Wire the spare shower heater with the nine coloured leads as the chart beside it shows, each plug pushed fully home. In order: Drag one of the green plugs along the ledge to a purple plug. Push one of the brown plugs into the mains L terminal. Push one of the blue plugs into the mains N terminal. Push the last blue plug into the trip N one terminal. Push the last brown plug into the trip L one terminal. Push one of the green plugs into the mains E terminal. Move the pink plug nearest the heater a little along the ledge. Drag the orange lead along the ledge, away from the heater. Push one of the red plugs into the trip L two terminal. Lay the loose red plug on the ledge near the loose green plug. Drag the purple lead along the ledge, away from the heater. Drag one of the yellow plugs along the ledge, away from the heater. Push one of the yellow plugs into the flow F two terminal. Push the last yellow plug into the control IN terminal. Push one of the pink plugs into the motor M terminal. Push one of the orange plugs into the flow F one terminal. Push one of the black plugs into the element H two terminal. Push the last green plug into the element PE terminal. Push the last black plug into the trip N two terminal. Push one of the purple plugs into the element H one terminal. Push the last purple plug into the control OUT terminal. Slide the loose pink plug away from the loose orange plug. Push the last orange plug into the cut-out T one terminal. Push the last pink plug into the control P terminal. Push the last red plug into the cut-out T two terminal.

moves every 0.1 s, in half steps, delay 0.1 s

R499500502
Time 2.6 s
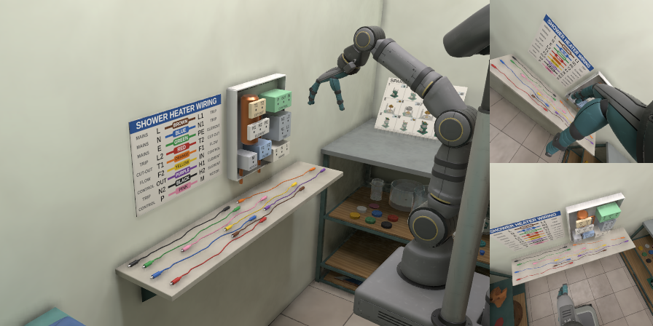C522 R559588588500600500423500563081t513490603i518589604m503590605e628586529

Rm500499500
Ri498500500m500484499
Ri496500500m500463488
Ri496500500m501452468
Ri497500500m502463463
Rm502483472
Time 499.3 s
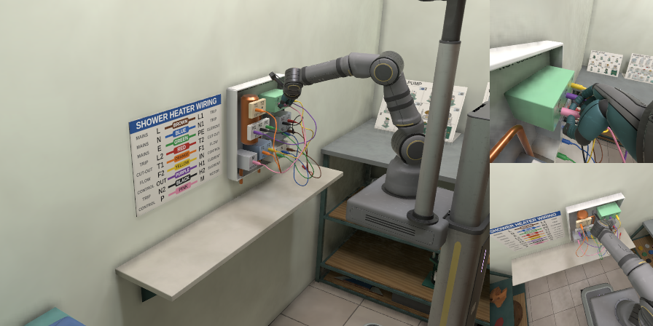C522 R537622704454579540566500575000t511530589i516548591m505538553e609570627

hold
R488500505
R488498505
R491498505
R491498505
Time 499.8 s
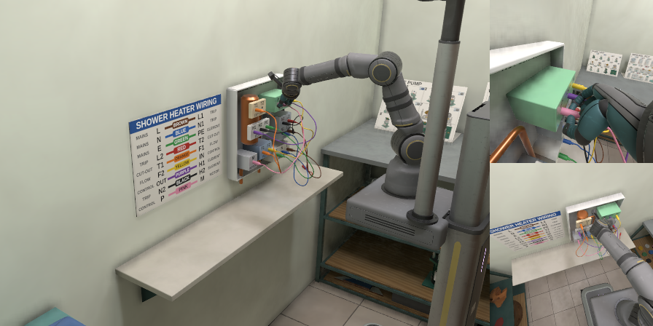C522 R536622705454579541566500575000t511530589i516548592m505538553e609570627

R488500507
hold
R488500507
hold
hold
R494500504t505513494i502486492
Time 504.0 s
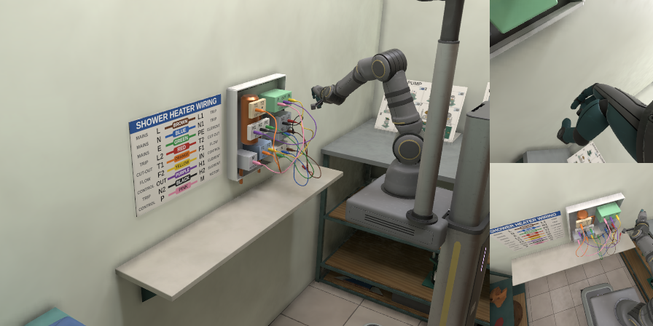C522 R576632749499576565467438571012t514522591i514557591m505536562e613571639

R514594536498462463500
R507590530499460466500
R501586525498458468500
R496582522499456470500
R493580519499454470500
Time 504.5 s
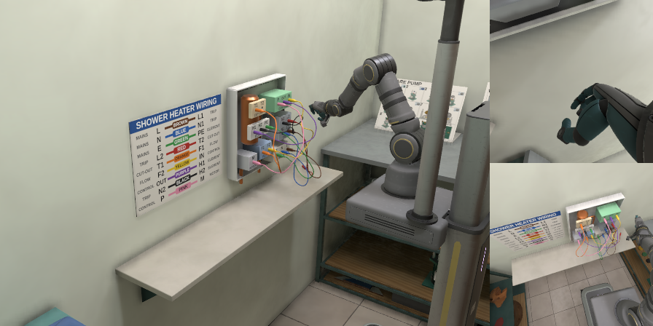C522 R578649755500576565436450559012t514522591i514557591m505536562e611576652

R491576518498454472500
R490574515499454475500
R488572514499452475500
R488572512501452476500
R488570512501452476500
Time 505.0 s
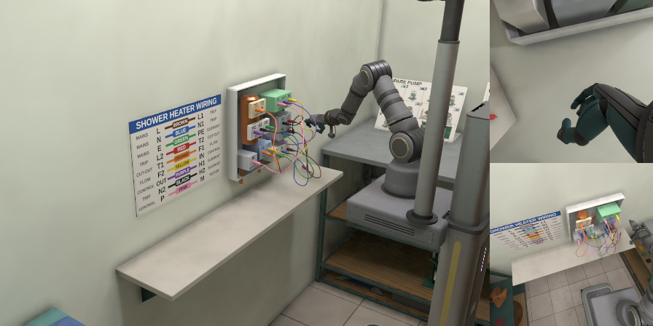C522 R576664759494577564413464535012t514522591i514557591m505536562e612584664

R488568512500452478500
R488564512500452478500
R486562511500452478500
R488562512500452478500
R488562512502452479500
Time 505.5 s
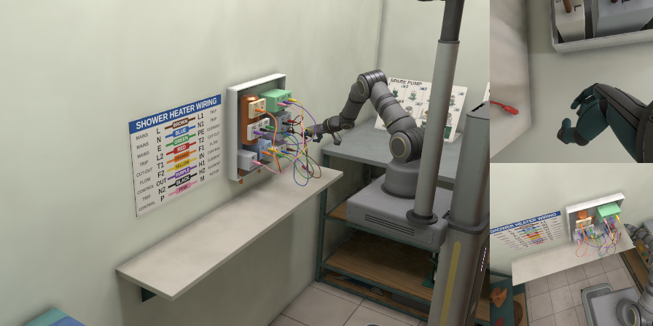C522 R573677761486578561402479504012t514522591i514557591m505536562e612595673

R488562512502452479500
R488560512502452479500
R489560513502452479500
R489558513503456481500
R489556513502462483500
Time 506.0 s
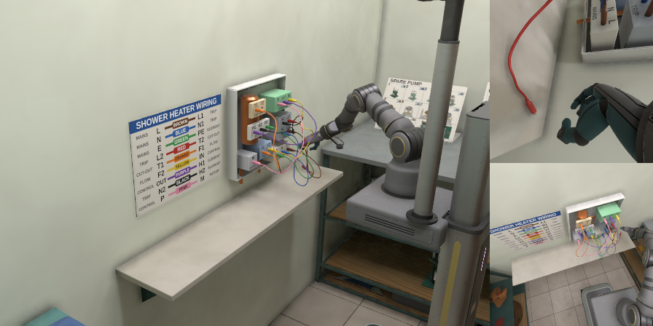C522 R570689763478580556404493472012t514522591i514557591m505536562e611610681

R489554513502468487500
R491548513503476490500
R494536508501484494500
R497520505502492496500
hold
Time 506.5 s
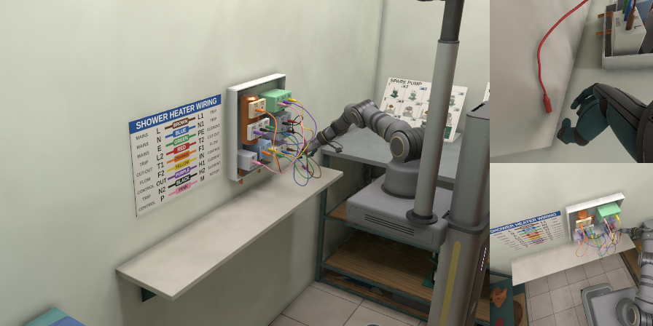C522 R568697765475581553410500457012t514522591i514557591m505536562e612624684

hold
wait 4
R499498497
hold
hold
hold
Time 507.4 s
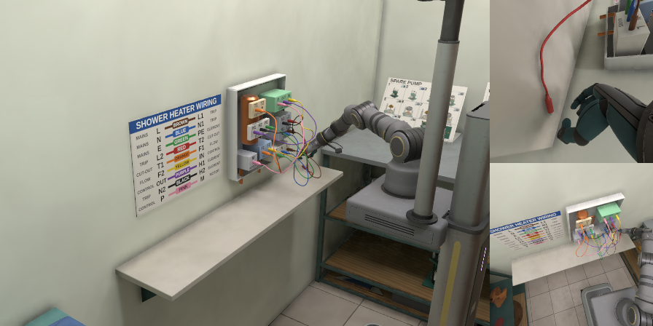C522 R568697765475581553410500457012t514522591i514557591m505536562e612624684

R500500500
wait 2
R501518489500510500500
R501534480500520500500
R501546476500526500500
R502548479500524500500
R499542488
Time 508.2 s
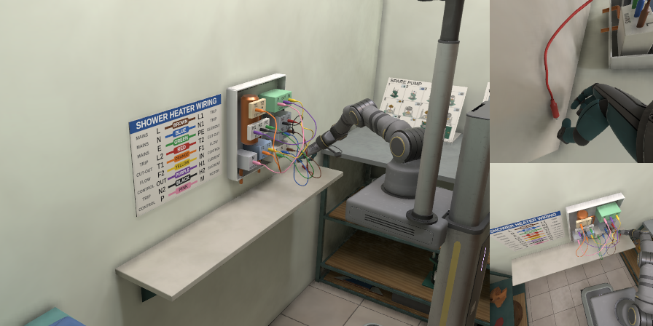C522 R568702763479581555406500466012t514522591i514557591m505536562e609620683

R499536497
R499526502
R499518502500502500500
hold
hold
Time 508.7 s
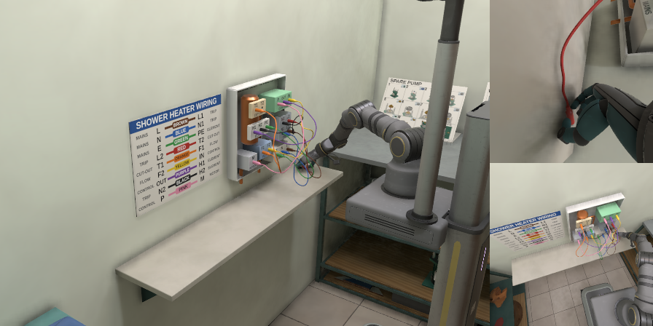C522 R568708762482581556404500470012t514522590i514557591m505536562e609623683

Ri500500501
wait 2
Rt501505501i500496501
Rt501505500
Ri501495500
R502506501i501495500
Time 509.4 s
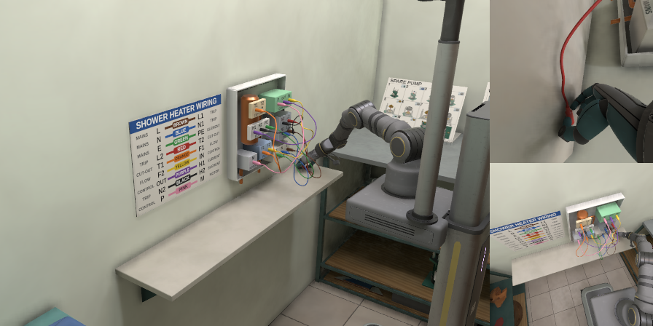C522 R568708762482581556404499471007t514526590i515554592m505536562e609623683

Ri501495500
Rt500501500i500495500
Rt500502500i500495500
hold
Rt500498500i500499500
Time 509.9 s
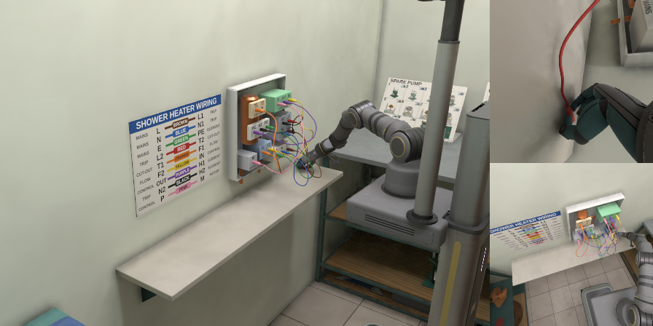C522 R568708762482581556404499471003t514527590i515550592m505536562e609623683

Rt501503498i501496498m500500499
Rt502508496i502492495m500500497
Rt501511494i502489494
Rt501510496m500500497
Ri502489495m500500497
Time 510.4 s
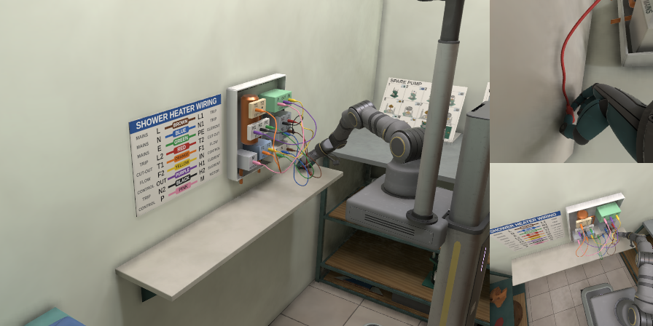C522 R568708762482581556404499471002t515528589i515549591m505536559e609623683

hold
Rt501510495m500500497
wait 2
Rm500500498
R502502501
R503490499
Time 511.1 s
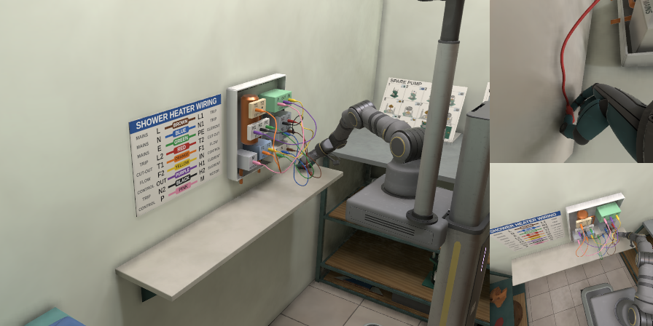C522 R568708762482581556404499471002t515528590i515549591m505537554e609623683

R503478499m500501499
R503476499
Rt501507497i502492496m500501499
Rt500504499i501495498
hold
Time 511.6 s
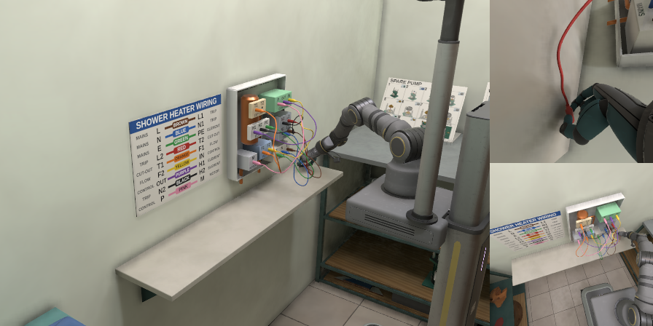C522 R569705762482581556404500471002t515528590i516549592m505538553e609620683

hold
hold
R504470493498498499500t501506498i501494497
R507440486496496498500
R516408472494490499500
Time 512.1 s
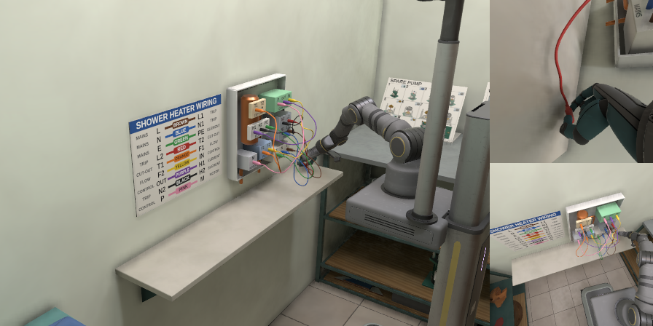C522 R569702761482581556405500470002t515528590i516549592m505538553e609617682

R525390463490484497500
R532380453488480496500t501507497i501492496
R535376448487478496500t500508496i501491495
R537374443487476496500t501509496i502490495
R536374440486476497500t501510495i502489494
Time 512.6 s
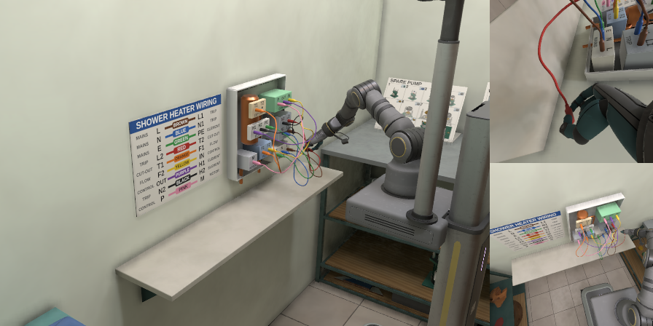C522 R574679753478585548409499459002t515529590i516548592m505538553e610599676

R536376437486476497500t501511494i502488492
R533378434487476496500t501512494i499488492
R531380428487476496500t502511495
R528382425488476496500
R526384421488476496500
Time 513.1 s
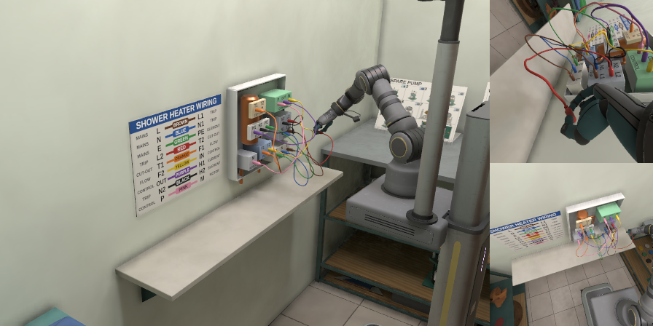C522 R580656739473589537417497445001t513529590i517548592m505538553e614585666

R521386417488476496500
R516388414489476495500
R509392409489476495500
R501396404489476495500
R492402400489478495500t504512495
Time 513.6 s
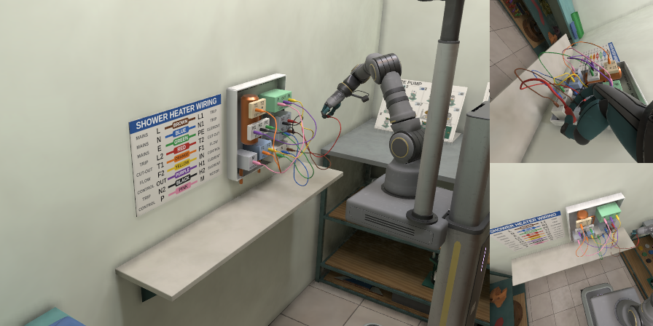C522 R583634722470591527426496433001t513529590i517548592m505538553e619574653

R480408396490478497500
R466416394490478497500
R451428391492478498500
R435438392495480497500
R423452395496482498500
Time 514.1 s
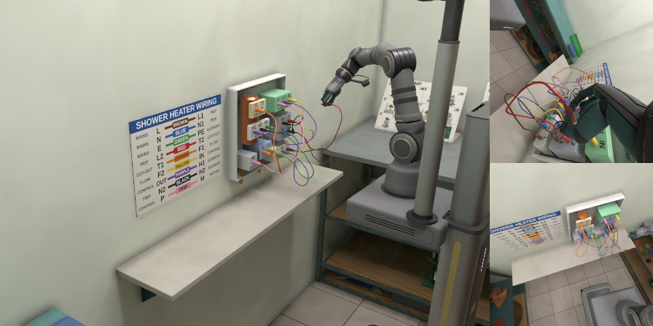C522 R576618701468593518436493424001t515529590i517548592m505538553e625568639

R419464402496484498500t503510495i501490493
R437478429t502506497i500493495
R464488460497494501500t501505498i500494496
hold
hold
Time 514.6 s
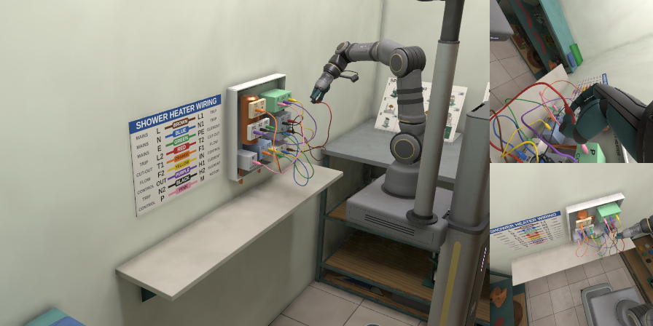C522 R566614688468594515441493419002t516528590i515548592m505538553e628566634

Ri501494497
hold
hold
hold
hold
